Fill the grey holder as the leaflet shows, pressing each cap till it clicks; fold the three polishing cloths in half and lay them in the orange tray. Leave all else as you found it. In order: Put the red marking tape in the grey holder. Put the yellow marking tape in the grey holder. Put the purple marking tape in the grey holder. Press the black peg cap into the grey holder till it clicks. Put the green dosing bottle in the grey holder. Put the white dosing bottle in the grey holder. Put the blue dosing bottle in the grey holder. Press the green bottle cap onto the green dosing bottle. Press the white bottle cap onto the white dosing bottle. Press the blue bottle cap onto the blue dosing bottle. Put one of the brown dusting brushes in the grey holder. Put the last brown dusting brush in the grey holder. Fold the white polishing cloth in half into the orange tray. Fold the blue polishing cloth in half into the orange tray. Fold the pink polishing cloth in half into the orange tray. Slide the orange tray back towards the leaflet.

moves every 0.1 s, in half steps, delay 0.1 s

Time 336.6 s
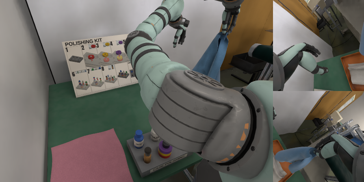C535 R589540410500600500573500568000t515537602i518549605m503543605e631496346 L554564446496600503437499422050t513492604i518429606m503430605e504539367

R547496543500488500500 L512498514502488499500
R545496544502488499500 L513500515500490500500
R545496544502486499500 L513498515501490502500
R543496541501486502500 L512498514501490502500
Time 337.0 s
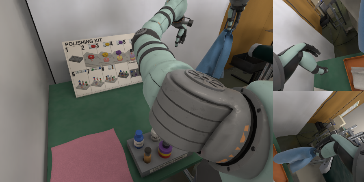C535 R599539421501600499566500575000t515537602i518549605m503543605e636499348 L556565450495600502444499417050t513492604i518429606m503430605e510538368

R541496537501488502500 L510498510500490500500
R537494535502490499500 L511498509502490499500
R532494531502490499500 L509498509503490500500
R530496528503492500500 L507498507501492502500
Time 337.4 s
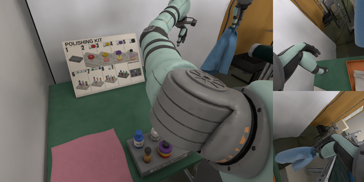C535 R607539429500600499559500581000t515537602i518549605m503543605e638503349 L558565453495600502450500413050t513492604i518429606m503430605e515537369

R527496525501492502500 L506496505500494500500
R525498522500492500500 L508498504500494500500
R521496517502494499500 L505498504
R518496512502496499500 L504496502502496499500
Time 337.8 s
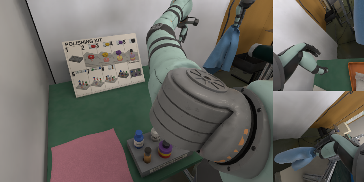C535 R613539435500600500554500584000t515537602i518549605m503543605e638505351 L560566456495600502454499411050t513492604i518429606m503430605e520535369

R514496510502496499500 L503496500502496499500
R510498508 L502498499501496502500
R508498504501498502500
L502496496
